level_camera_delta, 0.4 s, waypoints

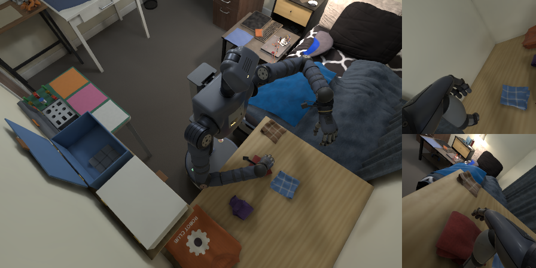R 338 1307 412, 1 100 1, 65 -1 76, 96, tips 15 -24 116, 21 118 117, 4 118 118, -13 119 114, -28 115 94. L 567 996 451, 5 97 -25, -18 25 95, 50, tips 15 -15 124, 21 -79 125, 4 -79 125, -13 -80 121, -27 -82 110. Base. Camera 1310, -3 90 44, 100 3 0

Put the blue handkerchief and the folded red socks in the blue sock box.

R500517500500500500500t500505502i500497501m500498500r500494504l500495504 L500500500500500500501t500500500i500500500m500500500r500500500l500500500 B500500500
